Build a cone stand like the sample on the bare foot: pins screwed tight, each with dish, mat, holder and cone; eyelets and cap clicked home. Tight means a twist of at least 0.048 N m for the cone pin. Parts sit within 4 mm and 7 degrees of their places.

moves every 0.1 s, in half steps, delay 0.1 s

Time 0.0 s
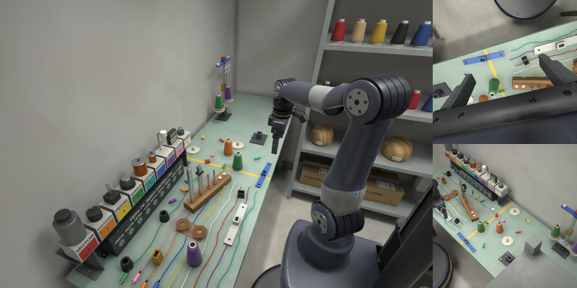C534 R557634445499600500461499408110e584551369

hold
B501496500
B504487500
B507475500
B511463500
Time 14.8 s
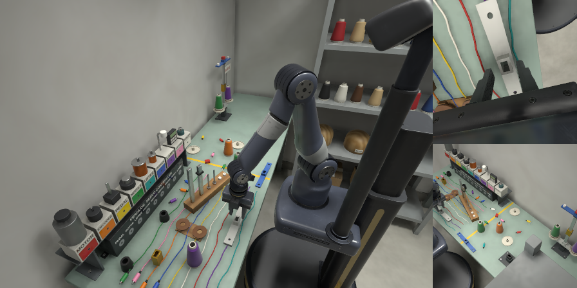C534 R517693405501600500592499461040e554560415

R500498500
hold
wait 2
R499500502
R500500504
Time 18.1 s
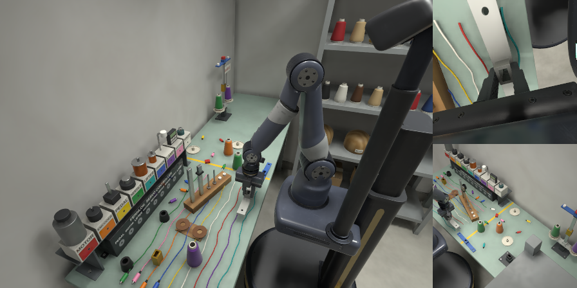C534 R532690434499600499592500461024e565555429

R539478607
R537480606
R534482607
R533482609
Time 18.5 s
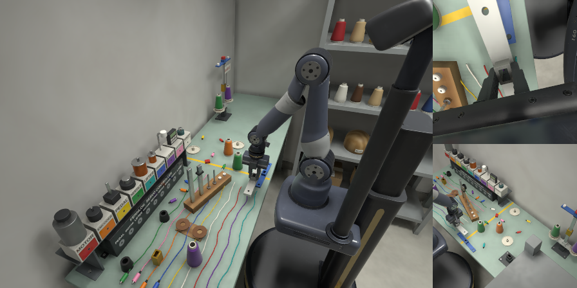C534 R540686456499600499592500461024e574553436

R531482610
R526482610
R526484612
R523484613
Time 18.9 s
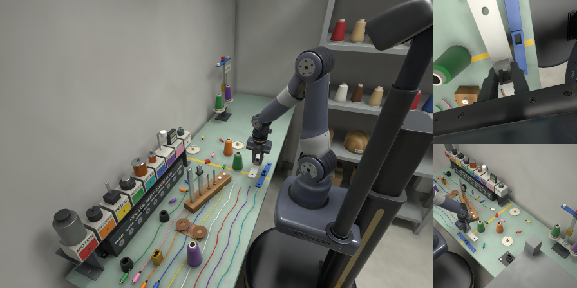C534 R547682483499600499592501461024e577554446

R520484614
R518484613
R516486615
R514486614
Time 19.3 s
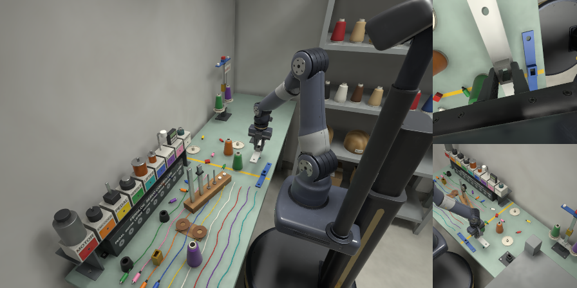C534 R550680504499600499592501461024e577557454

R512488613
R508488611503500499500
R506490613
R502492611
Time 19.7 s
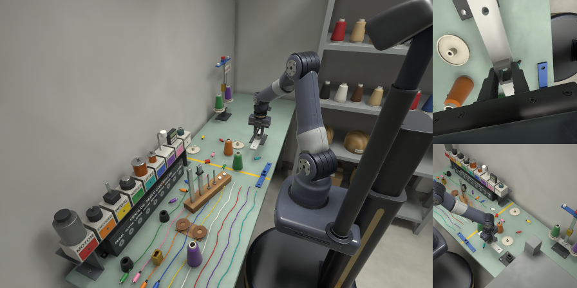C534 R552677528499600499592500461024e576562468

R500494610
R496498604
R496504595
R494510567
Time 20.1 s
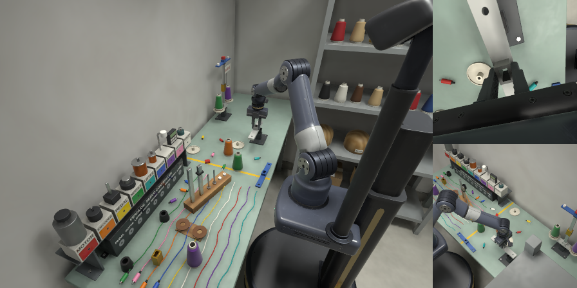C534 R552677552499600499592500461024e574572482

R497512540
R498508516
hold
hold
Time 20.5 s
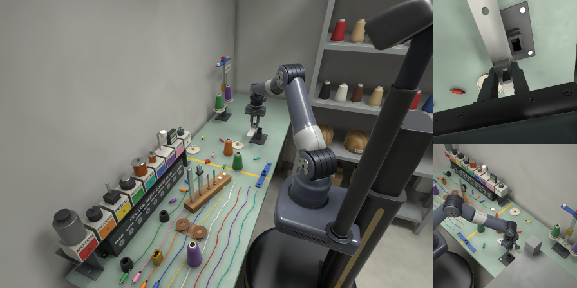C534 R551679560499600500592501461024e573579490

R501496498
R503496499
R517496505
R534498512
R540498514
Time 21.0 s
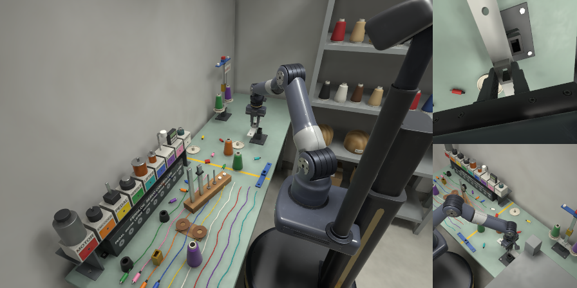C534 R554679561499600500592501461024e575579490

R534500512
R523502507
R514504503
R506504500
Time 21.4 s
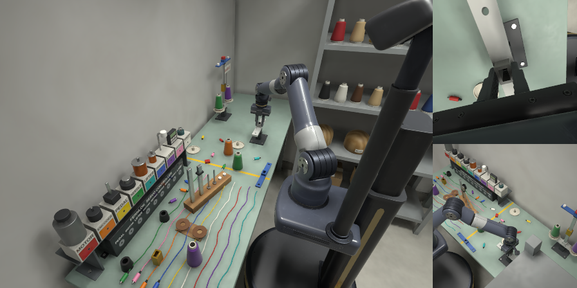C534 R560680563499600500592501461024e577580492

R503506499
hold
hold
hold
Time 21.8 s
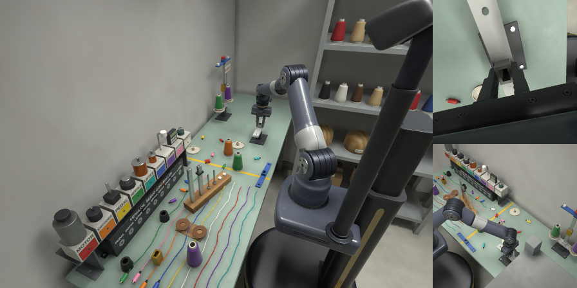C534 R560682563499600500592501461024e577581492

hold
hold
R500496496
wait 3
R501498498500500500514
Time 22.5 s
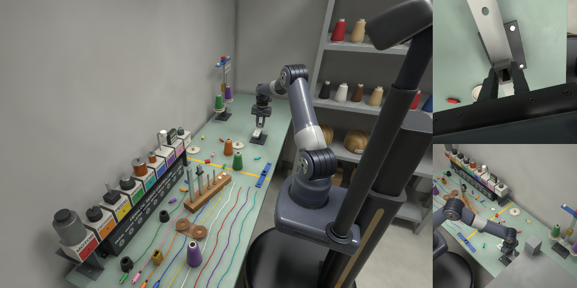C534 R560681563499600500592501461024e577580492

hold
hold
R501500498
hold
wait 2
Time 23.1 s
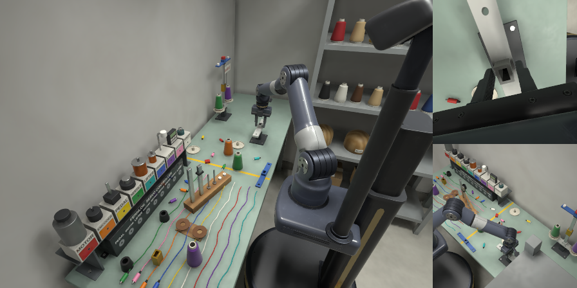C534 R560681563499600500592501461038e577580492

R501478498
R496458494
R479450468
R460456438
R448460421500502500500
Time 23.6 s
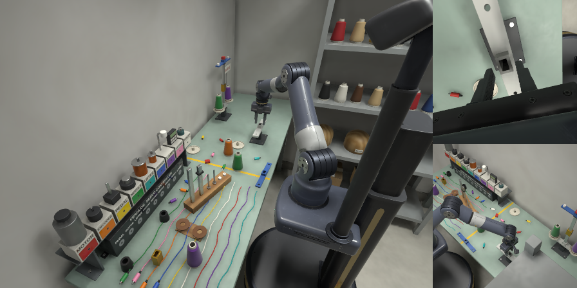C534 R558675560499600500592501461038e577576488

R443466416498504499500
R442470414498506499500
R441472411500506500500
R443472412500506500500
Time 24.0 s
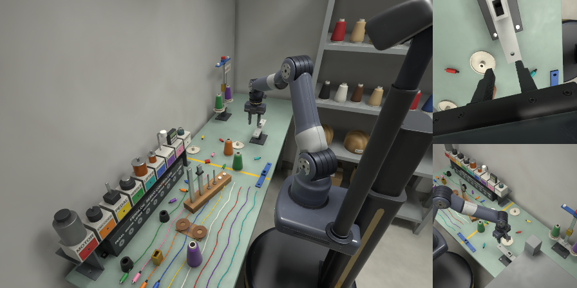C534 R546667542500600500591500458038e573567474

R441472411499506502492
R439474410499506502500
R441476411498506499500
R441476411498506499500
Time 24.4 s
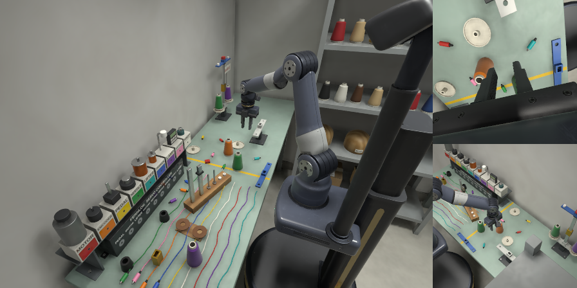C534 R534661523499600500589501454030e572560461

R443478412499506502500
R441478411499506502500
R439476410500506500500
R442478414498506499500
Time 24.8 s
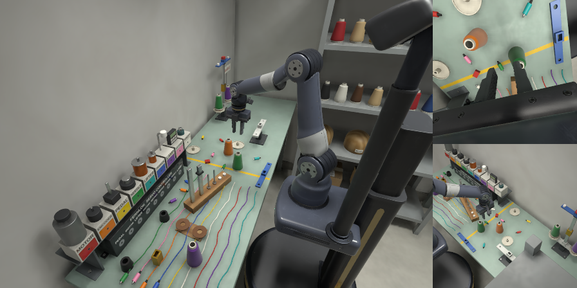C534 R519656501500600500586500450030e571556447

R441478411497506501500
R440478413499506502500
R439480410499506502500
R442480414497506501500
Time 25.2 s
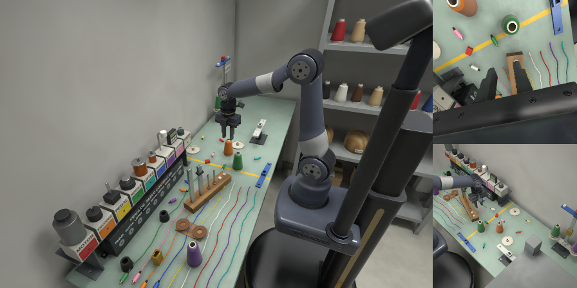C534 R508652484500600500584500446030e570555442

R440480413498506499500
R439482410500506500500
R439482410499506502500
R443484412497506501500
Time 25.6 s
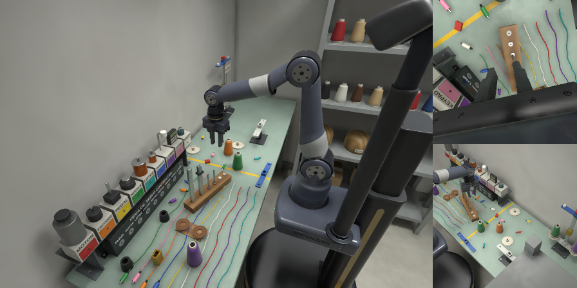C534 R494648464500600500582500442030e566555436

R440484413497506501500
R440486413500506500500
R441488411500506500500
R444494415499504502500
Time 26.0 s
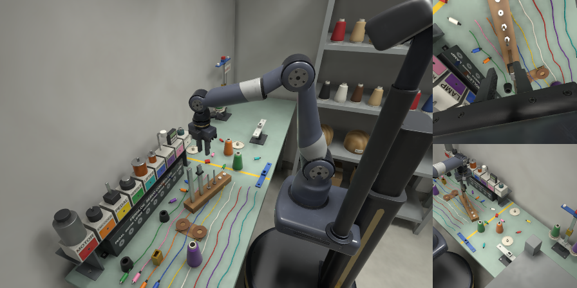C534 R481644445500600500579500439030e560557432

R449500425499504502500
R465508449497504501500
R480512470
R493508486
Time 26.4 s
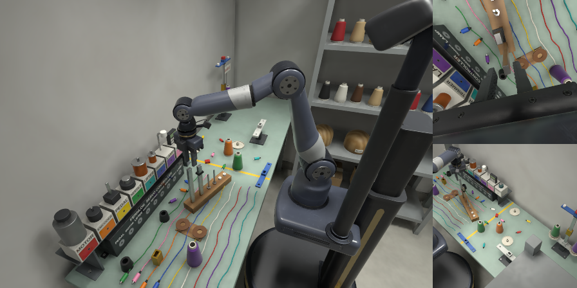C534 R470645428500600499577499436030e550561427

R500502496500500500500
hold
hold
R503498503
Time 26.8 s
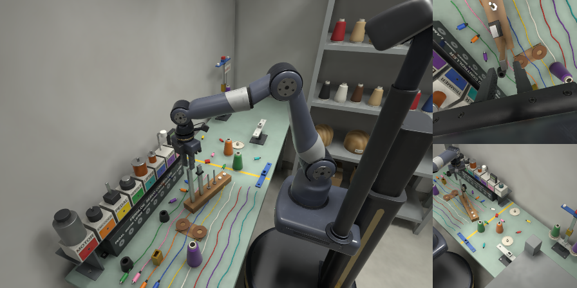C534 R469646427500600499577499436030e550561427

hold
R504498506
R504498506
hold
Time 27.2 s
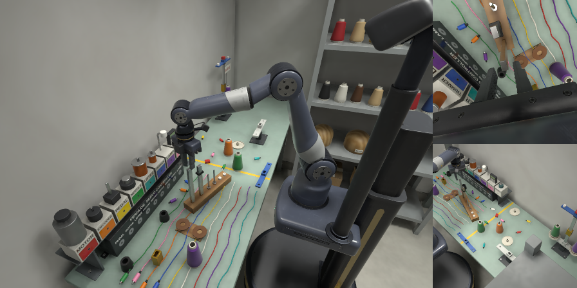C534 R470646428500600499577499436030e550561427

hold
R501524498
R497550497
R496564498
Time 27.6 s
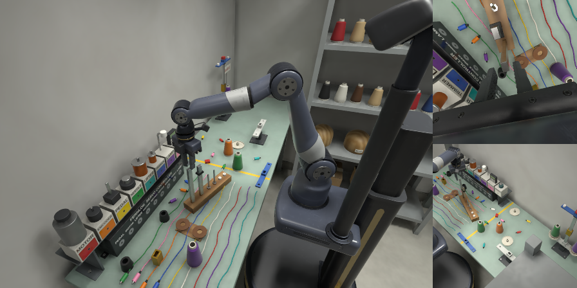C534 R470647428500600499577499436030e549562427

R500562500
R504554502
R502542501
R502522501
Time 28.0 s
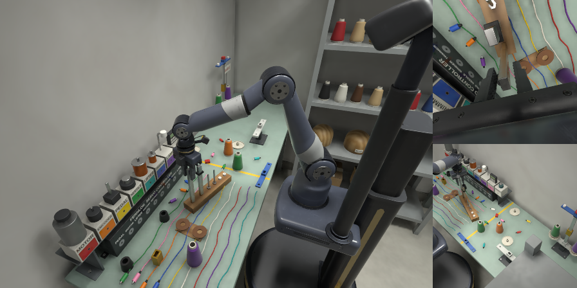C534 R469661427501600499577499436030e544565427

hold
hold
R502498501500500500470
hold
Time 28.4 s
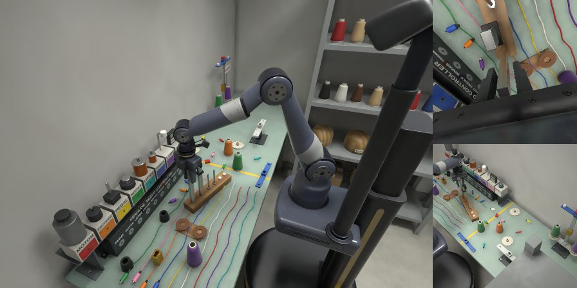C534 R469664427500600499577499436030e543565427

hold
hold
hold
hold
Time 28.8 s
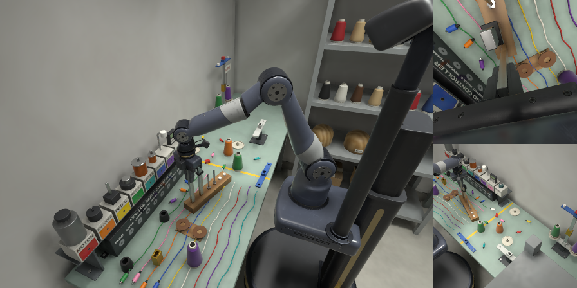C534 R469664427500600499577499436012e543565427

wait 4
R500498500
R501498498
hold
hold
hold
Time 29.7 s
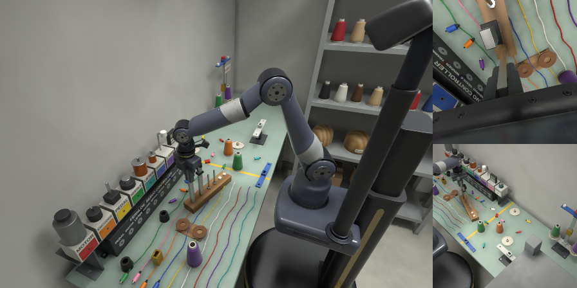C534 R469664427501600500576499436012e543565427

R502480501
R502460501
R501448503
R500444511
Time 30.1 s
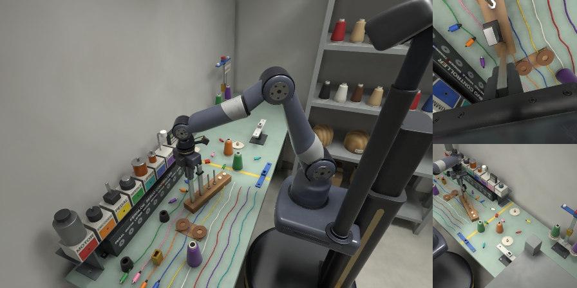C534 R469657427501600499577499436012e545564427

R501442539
R502444570
R503452592499498502500
R509460601500496500500
